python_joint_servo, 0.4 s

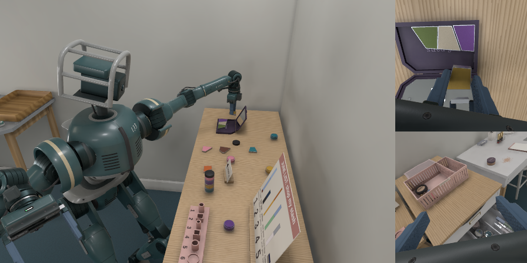R joints 2 63 49 141 -113 94 31, 376 -398 273, 88 -7 -46, -8 -100 0, 110. L joints 113 109 -86 50 -113 105 135, 96 797 84, 0 0 -100, -29 96 0, 36. Torso joints 258. Base. Camera 908 -534 831, -55 67 -50, 78 63 -1
right.servo_j([0.043, 1.105, 0.849, 2.466, -1.965, 1.635, 0.548])
right.gripper.move(0.110)
left.servo_j([1.973, 1.894, -1.495, 0.867, -1.974, 1.826, 2.355])
left.gripper.move(0.036)
torso.move(0.258)
base.move(0.000, 0.000, 0.000)

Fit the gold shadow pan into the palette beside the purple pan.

right.servo_j([0.040, 1.101, 0.849, 2.468, -1.968, 1.634, 0.546])
left.servo_j([2.023, 1.946, -1.650, 0.868, -1.918, 1.721, 2.371])
left.gripper.move(0.033)
torso.move(0.259)
